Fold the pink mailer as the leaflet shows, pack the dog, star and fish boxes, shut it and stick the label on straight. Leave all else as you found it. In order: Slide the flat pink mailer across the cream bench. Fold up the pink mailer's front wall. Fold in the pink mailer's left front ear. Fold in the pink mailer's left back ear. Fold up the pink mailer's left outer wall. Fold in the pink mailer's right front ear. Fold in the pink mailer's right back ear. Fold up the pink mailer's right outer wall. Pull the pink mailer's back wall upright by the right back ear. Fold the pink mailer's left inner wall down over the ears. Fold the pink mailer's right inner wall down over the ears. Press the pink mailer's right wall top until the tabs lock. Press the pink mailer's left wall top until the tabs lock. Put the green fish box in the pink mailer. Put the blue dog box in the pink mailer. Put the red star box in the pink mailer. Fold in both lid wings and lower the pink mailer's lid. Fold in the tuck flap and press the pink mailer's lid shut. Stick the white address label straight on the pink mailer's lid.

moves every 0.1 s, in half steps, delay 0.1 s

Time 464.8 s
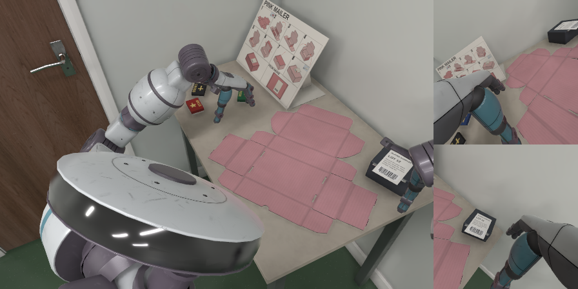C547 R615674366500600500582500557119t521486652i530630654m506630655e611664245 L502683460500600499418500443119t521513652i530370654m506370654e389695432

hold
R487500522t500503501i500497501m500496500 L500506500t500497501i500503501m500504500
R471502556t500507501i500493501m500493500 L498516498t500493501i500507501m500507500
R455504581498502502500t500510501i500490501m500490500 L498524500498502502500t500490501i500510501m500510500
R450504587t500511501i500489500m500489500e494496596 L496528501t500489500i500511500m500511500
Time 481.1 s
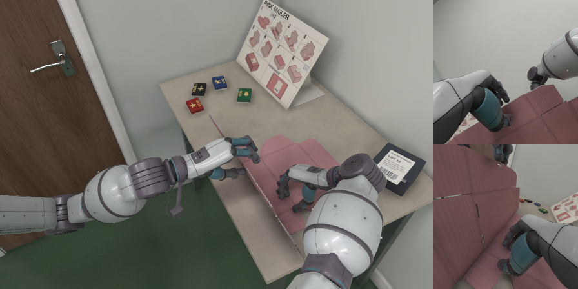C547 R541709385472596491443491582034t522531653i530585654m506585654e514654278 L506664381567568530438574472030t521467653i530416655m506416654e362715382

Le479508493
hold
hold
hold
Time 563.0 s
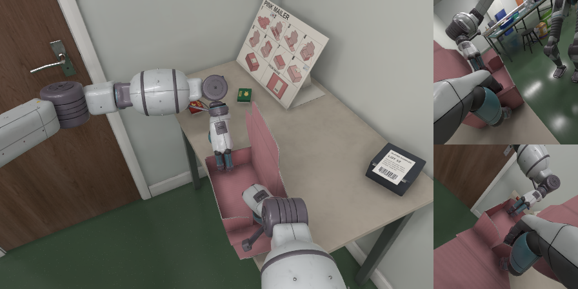C547 R519705371519597516458493591027t521534653i530582655m505582655e524641228 L490709423501600495476505597003t523451651i531428653m507427652e379644432

R502446500
R502422500500502500500t500499500m500501500e507462495 Lt500475489m500511495
R499420496500512502500t500495500i500504500m500505500e507462491
R496436488501524504500t500492500i500507500m500508500e503470481
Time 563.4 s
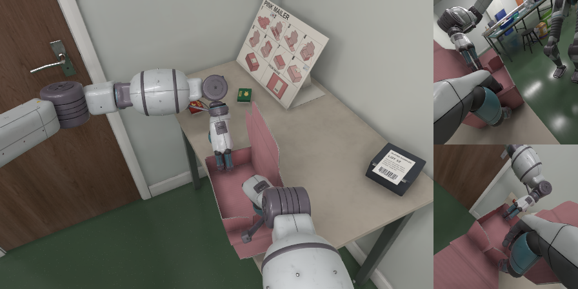C547 R519693371519597516459493591033t521531653i530585654m505585654e524637227 L490709423501600495476505597003t523451651i531428653m507427652e379644432

R494458477501532506500t500490500i500510500m500510500e499482470
R494470466503536506500e497484456
R491482459503538506500
R491488455503538506500 Li499519492m500512494
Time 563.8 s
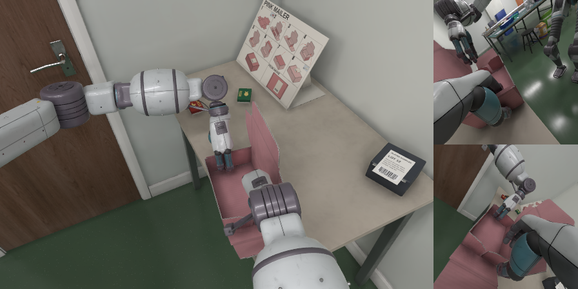C547 R517684365519597513482490598053t521522653i530595654m505595654e525632221 L490709423501600495476505597003t523451651i531428653m507427652e379644432

R489490455501538506500
R487490456501538506500
R487488460501540506500
R488490463501540506500
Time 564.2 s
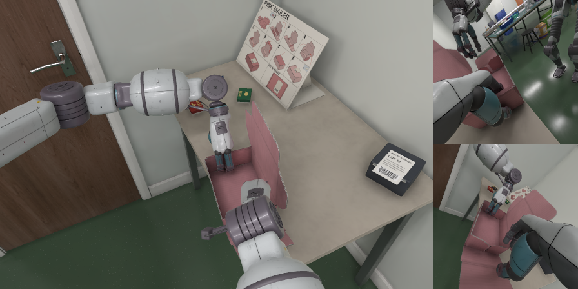C547 R515681355518598510510488599054t521521653i530596654m505596654e523632212 L490709423501600495476505597003t523451651i531428653m506427652e379644432

R488490465501538506500
R488488465501538506500
R488490465501538506500
R492490467501538506500e499496492
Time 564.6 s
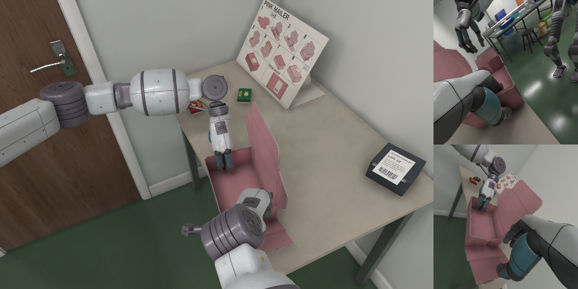C547 R512679348516599507538488592054t521521653i530596654m505596654e521633208 L490709423501600495476505597003t523451651i531428653m506427652e379644432

R495492468501538506500
R497496468501540506500 Lt499476489m501513493
R501502469501540506500
R505506471501538506500
